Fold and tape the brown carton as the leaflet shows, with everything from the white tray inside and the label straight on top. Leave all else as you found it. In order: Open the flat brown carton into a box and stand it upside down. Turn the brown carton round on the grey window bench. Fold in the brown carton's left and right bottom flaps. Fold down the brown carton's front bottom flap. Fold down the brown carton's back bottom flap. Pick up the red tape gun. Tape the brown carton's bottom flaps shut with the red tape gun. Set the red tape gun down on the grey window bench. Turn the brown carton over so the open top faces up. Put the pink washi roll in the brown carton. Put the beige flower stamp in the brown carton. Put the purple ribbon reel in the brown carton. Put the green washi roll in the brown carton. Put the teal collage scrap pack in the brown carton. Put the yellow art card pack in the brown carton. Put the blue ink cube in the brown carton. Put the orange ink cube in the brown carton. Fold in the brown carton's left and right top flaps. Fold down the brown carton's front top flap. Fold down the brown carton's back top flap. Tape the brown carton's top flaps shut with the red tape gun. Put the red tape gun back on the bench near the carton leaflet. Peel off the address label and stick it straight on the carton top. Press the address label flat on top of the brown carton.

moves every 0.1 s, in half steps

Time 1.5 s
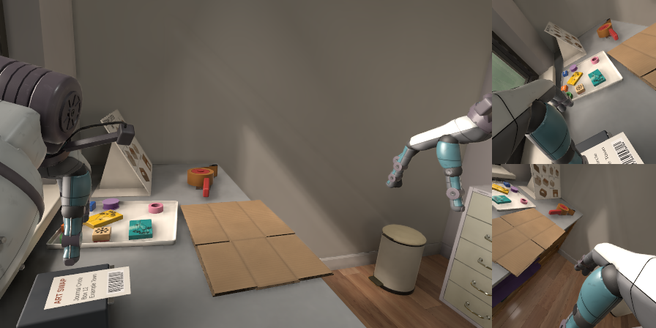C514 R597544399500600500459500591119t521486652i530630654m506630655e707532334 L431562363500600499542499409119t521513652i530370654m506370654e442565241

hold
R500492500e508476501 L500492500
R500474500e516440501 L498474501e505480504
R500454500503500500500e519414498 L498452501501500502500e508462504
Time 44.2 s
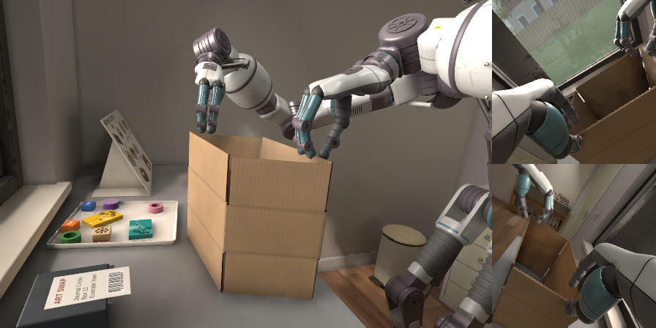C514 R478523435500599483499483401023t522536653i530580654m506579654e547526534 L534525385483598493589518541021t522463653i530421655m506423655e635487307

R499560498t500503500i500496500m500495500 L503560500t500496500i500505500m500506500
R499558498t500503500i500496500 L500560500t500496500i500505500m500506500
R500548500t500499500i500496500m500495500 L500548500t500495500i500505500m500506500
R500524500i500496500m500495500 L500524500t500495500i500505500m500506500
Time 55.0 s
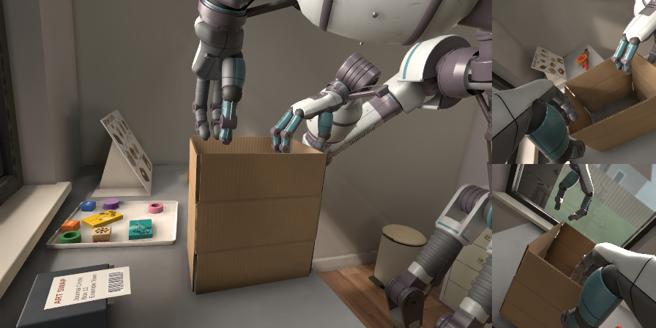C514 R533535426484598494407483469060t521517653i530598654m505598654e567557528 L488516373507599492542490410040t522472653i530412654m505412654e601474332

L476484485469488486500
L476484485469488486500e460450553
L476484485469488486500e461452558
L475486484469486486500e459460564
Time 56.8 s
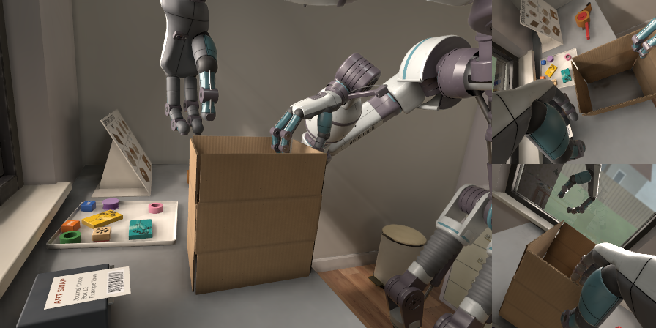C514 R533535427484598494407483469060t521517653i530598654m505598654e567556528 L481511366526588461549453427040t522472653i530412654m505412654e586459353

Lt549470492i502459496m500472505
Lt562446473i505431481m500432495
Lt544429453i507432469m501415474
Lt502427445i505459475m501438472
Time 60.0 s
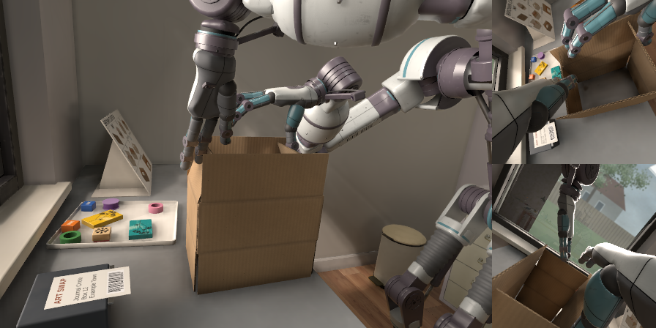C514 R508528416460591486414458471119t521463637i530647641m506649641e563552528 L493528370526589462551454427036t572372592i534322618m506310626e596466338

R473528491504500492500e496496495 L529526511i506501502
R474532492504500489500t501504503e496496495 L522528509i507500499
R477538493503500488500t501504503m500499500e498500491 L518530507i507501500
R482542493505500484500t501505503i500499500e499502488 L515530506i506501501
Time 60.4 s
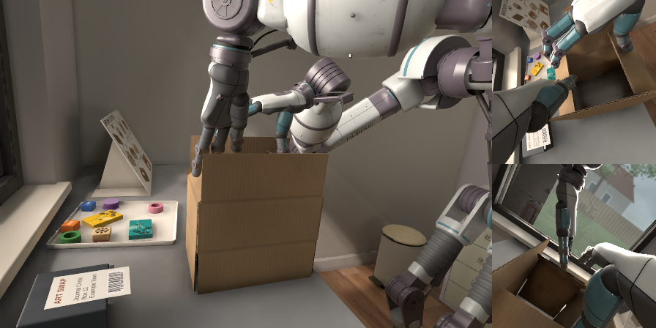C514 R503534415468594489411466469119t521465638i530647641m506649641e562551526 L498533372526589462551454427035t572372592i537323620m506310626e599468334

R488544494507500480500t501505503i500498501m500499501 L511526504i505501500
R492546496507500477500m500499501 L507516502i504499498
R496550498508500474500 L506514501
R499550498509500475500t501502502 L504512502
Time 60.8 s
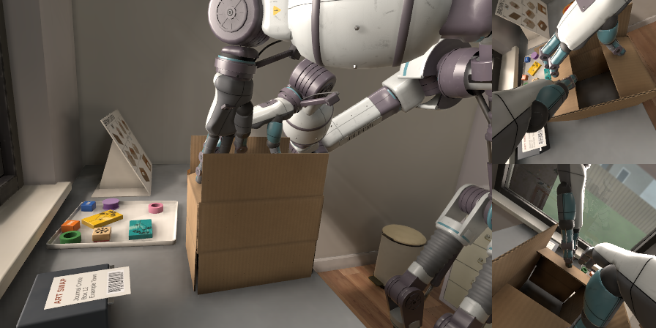C514 R502542414486599495406485468119t521468640i530645642m506647642e561550521 L500536372526589463551455427035t572372592i538324621m506310626e600470333

R499550498507500480500t501497499i500505498m500503499 L501510502i504499497
R502548499506500485500t501495498 Li503499496m500500499
R503542500503500490500t501496498i500504498
R506534501502500496500 Li501497495
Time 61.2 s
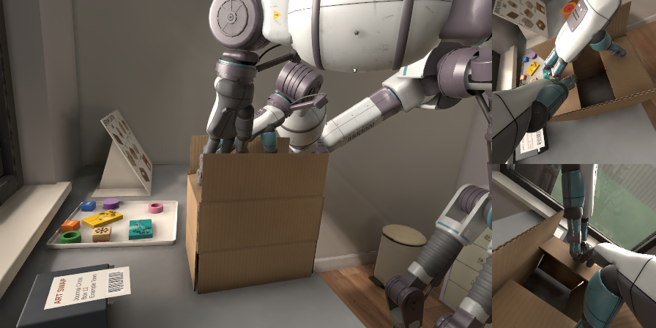C514 R503548414500600499406499467119t521464639i530650640m506652640e560550517 L500537372526589462550454427035t572372592i541324619m506310625e600471333

Li498499499m501500501
Rm500497502 Li497501501m501501502
Rt501501500m500496502 Li497501502
Rt501502501m500496503 Li497501502m501501500
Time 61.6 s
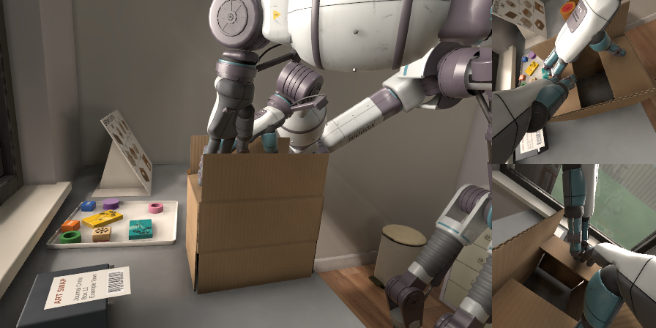C514 R503549414499600499405499467119t521462638i530650640m506653639e561550518 L500537372526589462550454427035t572372592i538323619m506310626e600470333

R501526502t501503502i500498501m500498501 L496492498i498499500m501501500
Rt501506504i500496502m500497501 L491454492i500499500m501501501
Rt500508505i500494502m500496501 L491414485i501500500e501456504
Rt500509506i500494503 L499404478502500503500i501500499e511454491
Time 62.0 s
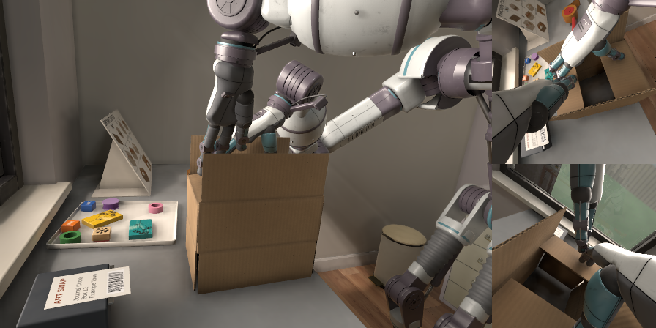C514 R503549414500600499405499467119t521463638i530649640m506652639e561550518 L500528371526589461549453427035t572372592i537323620m507311626e600466334

Rt500510506i500494503m500496502 L512422470506496505500i501500499e529466472
Rt500511506i500494503 L534454456510492507500m500499499e554488446
Rt500511506i500493503 L555478443516490511500e583504421
L573502434521486514500e612520403
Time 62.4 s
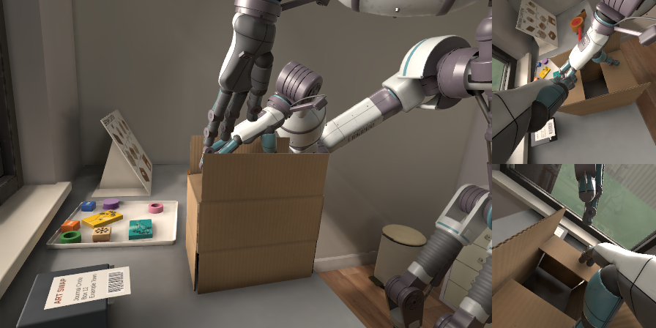C514 R503549415500600499405500467119t521464638i530648640m506653638e561550518 L506517364522592469555462426035t572372592i538323619m507310626e611463323

Ri500494503 L583518431523484517500
L586532441523486517500
L584546455525490516500
L575556476525492516500
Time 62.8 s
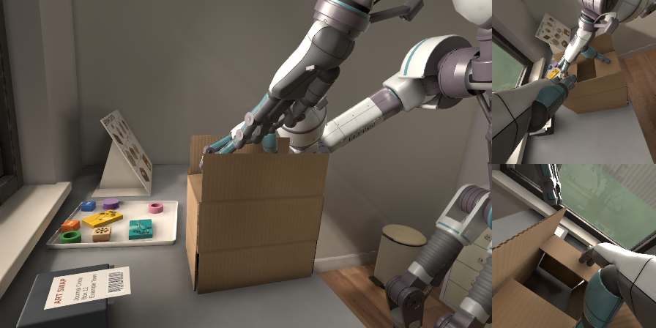C514 R503549414500600499405500468119t521465639i530649640m506653638e561550518 L522521353513598484565479427035t572372592i538323619m507310625e638471305

L564566491522494516500e606542457
Rt501509505i500495503 L547564512517498512500
L528552526513500510500
Rt501508505 L509538538509500505500
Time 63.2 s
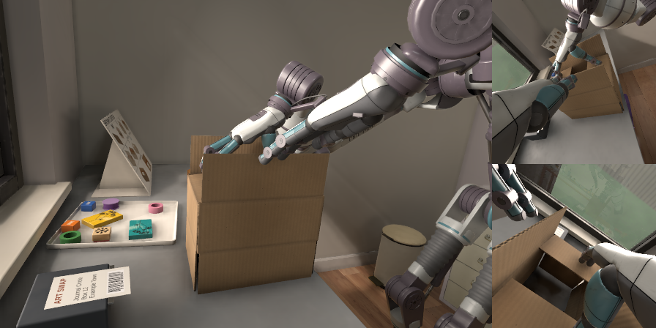C514 R503549414500600499405500467119t521465639i530649640m506653638e561550518 L535534355501600499569498427035t572372592i538323619m507310625e655479299

R498524501 L496528541505500504500
R500526500i500495502m500496502 L487524543505500504500
R500526500t500507504 L483524541506500505500i500500501
R502526499 L484530538506500505500
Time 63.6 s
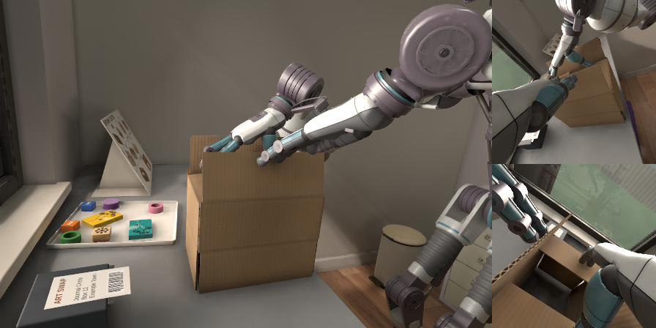C514 R503550415498600499405498468119t520465640i529648641m505652639e561551518 L534538364497600503569505428035t573372592i538323620m507311626e655482299

R500526497i501497502 L484538535505500504500e482512506
L483544533505502504500i500499498m499500500
R500526497 L484548532505502504500i500500499
L486548528502500503500
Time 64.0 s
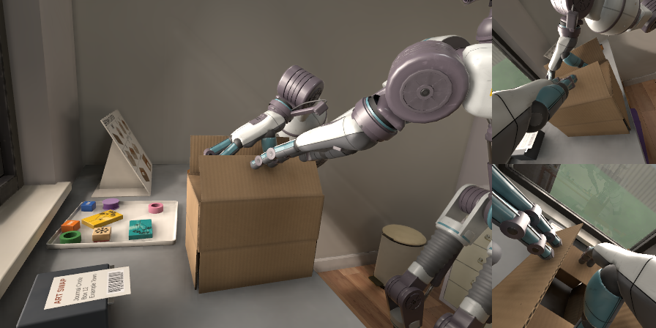C514 R503551415499600499405499468119t520467640i529647642m505652639e562551518 L531546371492599509569513428036t573372592i538323619m506309624e653486300

Rt502504502 L488550524502500503500
Ri501499500m501498501 L489552521504502502500m500503504
L491554517504502502500i500500501m500504505
Rt501502501 L493554513501500502500e488516507
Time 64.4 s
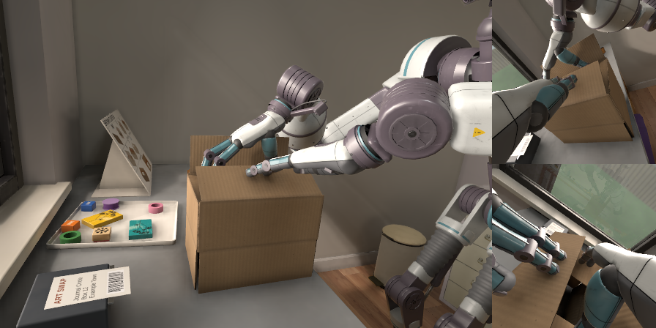C514 R503551415499600500405499468119t520467641i529646641m505652639e562551518 L529554376486598514568520429037t573372592i538322618m506308623e653493301

Ri500501500 L493552508500500500500
Rt501501501 L495548504499500498500i500500499m501505506
L496544501i500499499
L497530500498500497500i500501500m501506507
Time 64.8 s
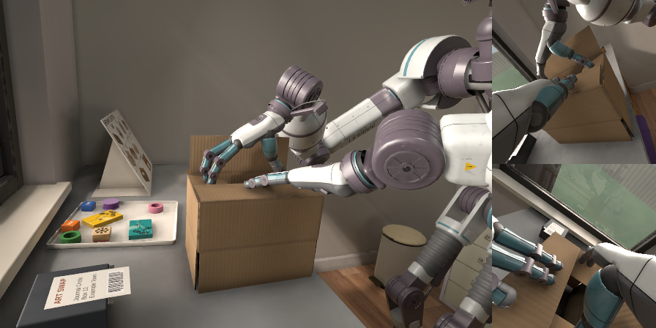C514 R503551415499600500405499468119t520467641i530647641m505652639e562551518 L528562377484597516567523430038t573372592i538321617m506307622e652496301

Rt501501501 L499518498i499502502m500507508
Rt501501500i500501499 Li499502502
Rt501500500 Li500503504m500508509
R500504500m501499502 Li500503504m500509510
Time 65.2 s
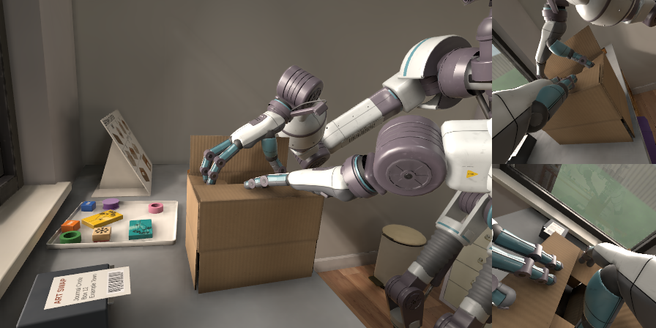C514 R503551415499600500405499467119t521467640i530648641m505652639e562551518 L528563378482597518567525430037t573372592i537321618m506308622e653497301

R498464504498500497500i500501500e486484498 Li500504504m500510511
R498422507493502498500e475468494 Li500504504
R497398512492502499500 Lm500510511
R495398519490502497500t500499499i500501499 Li499504504m500511511
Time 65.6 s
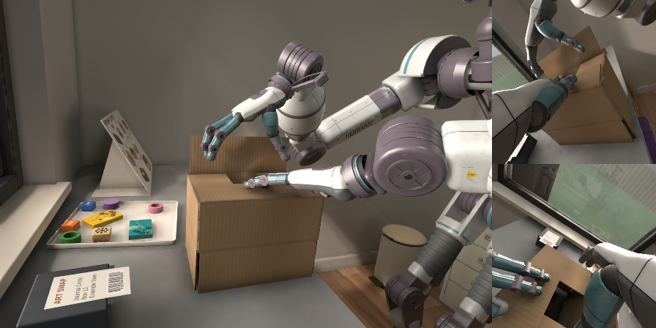C514 R503535417500600495405499468119t521466641i530649641m506651641e558546517 L528562378482597518567526430036t573372592i538323619m506309624e653497301

R490416536486502495500 Li499504504m500511511
R482434552481500495500 Li500504505m500511511
R473462574477500493500 Li500504505m500511512
R471486583471502492500
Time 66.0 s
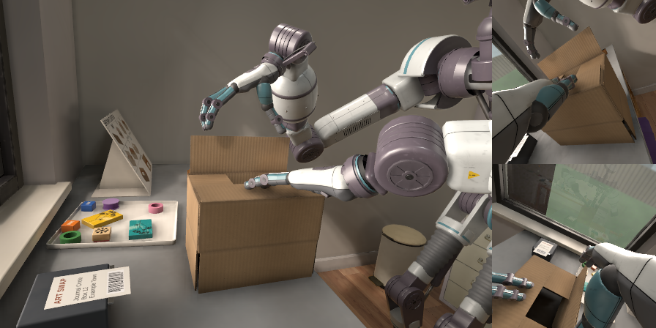C514 R499522428504598480405498469119t521466640i530650640m506651641e557544523 L528562377481597518567526430035t573372592i537324620m506310625e653497301

R473514576468502492500 Li500502503
R478532557468502494500
R489542526474502495500 Lm501510511
R499542498479500496500 Li500501501m501511511
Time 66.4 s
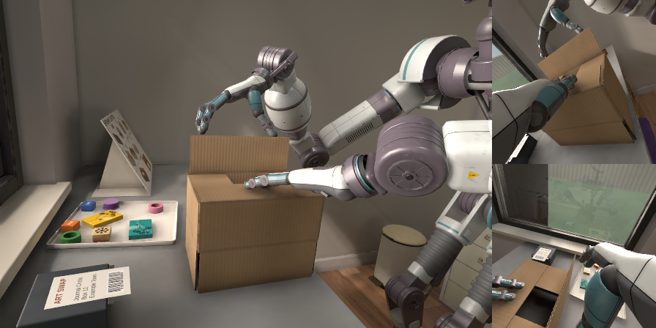C514 R496528437508591460404496471119t521466640i530650640m506651641e567555535 L528562378481596518567526430035t573372592i537323620m506310625e654498301

R506534475488500497500
R509526463
R511520456 Lm501511512
R512520453503500500500
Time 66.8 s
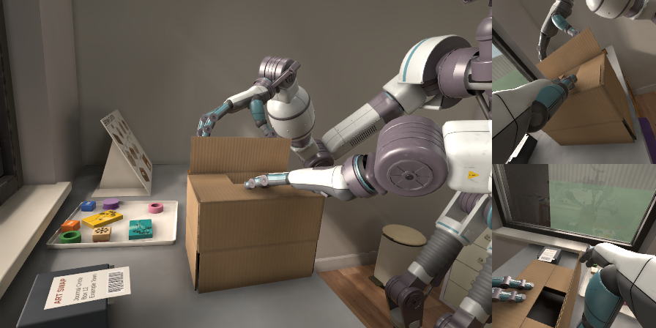C514 R498532431508590456404495471119t520466640i529650639m506651641e571559532 L528562378481596518567526430035t573372592i537323620m506310625e654497301

R513524455504500499500i501499501e499504478
R513532455506500501500t502499500
R511542459507500502500 Lm501511511
R511546461507500502500t503500500i501498501 Li500501500
